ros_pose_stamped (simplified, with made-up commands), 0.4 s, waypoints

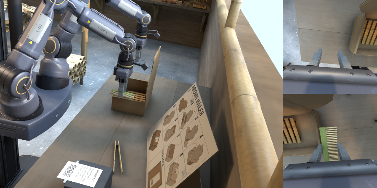R 434 26 127, -1 0 -100, -7 -100 0, 43. L 440 412 154, 1 0 -100, -6 -100 0, 45. Base. Camera 605 -1067 691, -7 89 -45, 98 15 13
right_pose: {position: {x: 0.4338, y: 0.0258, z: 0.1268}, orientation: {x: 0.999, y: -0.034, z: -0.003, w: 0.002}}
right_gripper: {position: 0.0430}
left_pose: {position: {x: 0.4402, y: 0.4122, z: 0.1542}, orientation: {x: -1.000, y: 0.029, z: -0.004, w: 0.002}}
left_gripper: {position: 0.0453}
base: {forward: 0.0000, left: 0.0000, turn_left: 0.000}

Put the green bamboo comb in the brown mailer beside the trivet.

right_pose: {position: {x: 0.4665, y: 0.1215, z: 0.1087}, orientation: {x: 1.000, y: -0.027, z: 0.000, w: -0.004}}
right_gripper: {position: 0.0340}
left_pose: {position: {x: 0.4403, y: 0.4118, z: 0.1544}, orientation: {x: -1.000, y: 0.029, z: -0.003, w: 0.001}}
base: {forward: -0.0001, left: 0.0000, turn_left: 0.000}
